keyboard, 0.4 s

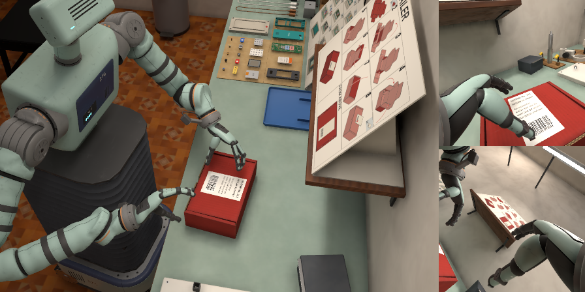R -92 952 612, 91 40 7, 37 -89 25, 81, tips 12 -9 104, 18 87 105, 3 87 105. L 6 1011 785, -8 80 -59, -95 11 29, 79, tips 12 7 104, 18 -85 105, 4 -86 105. Base. Camera 1935, 0 76 64, 100 1 0

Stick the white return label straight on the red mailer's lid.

L> d10 r30 w68 index 0 -2 0
